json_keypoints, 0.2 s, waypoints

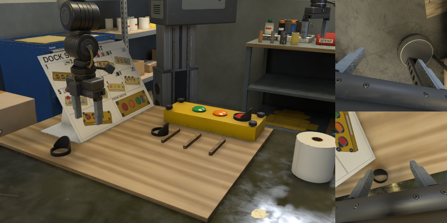R 436 -588 116, 0 1 -100, 89 46 0, 78. L 321 462 284, 0 0 -100, 0 -100 0, 110. Base. Camera 1330 -778 458, -84 42 -34, 45 89 0
{"right": {"points": [436.1, -588.6, 236.5, 392.6, -610.6, 116.3, 479.7, -564.8, 116.7]}, "left": {"points": [321.1, 462.2, 403.6, 321.1, 397.1, 283.7, 321.1, 527.1, 283.5]}, "base": [0.0, 0.0, 0.000]}

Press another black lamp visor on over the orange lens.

{"right": {"points": [421.5, -650.6, 233.3, 383.7, -681.8, 113.3, 460.4, -620.3, 113.4]}, "left": {"points": [321.4, 462.8, 403.6, 321.4, 397.7, 283.6, 321.4, 527.7, 283.5]}, "base": [0.0, 0.0, 0.001]}
